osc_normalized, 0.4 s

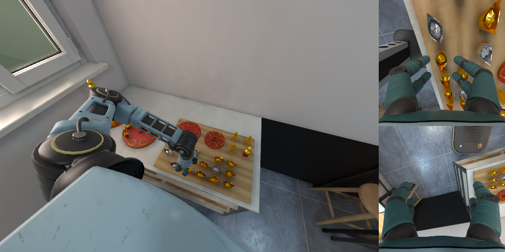R 300 -369 1120, 0 0 -100, 0 100 0, 112, tips 19 -66 131, 19 66 131, -19 66 131, -19 -66 131. L 291 186 846, 0 1 -100, 100 9 0, 43, tips 19 30 131, 19 -30 131, -19 -30 131, -19 29 131. Base. Head 36 52. Camera 113 43 1455, 50 36 -79, 59 -81 0

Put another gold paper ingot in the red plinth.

[0.000, 0.000, 0.000, 0.000, 0.000, 0.000, -1.00, 0.000, 0.000, 0.000, 0.000, 0.000, 0.000, 0.000, 0.000, 0.000, 0.000, 0.000, 0.000, -0.004, -0.003, -0.025, 0.000, 0.000, 0.000, 0.22, 0.000, 0.000, 0.000, 0.000, 0.000, 0.000, 0.000, 0.000, 0.000, 0.000, 0.000, 0.000, 0.000, 0.000, 0.000, 0.000, 0.000]
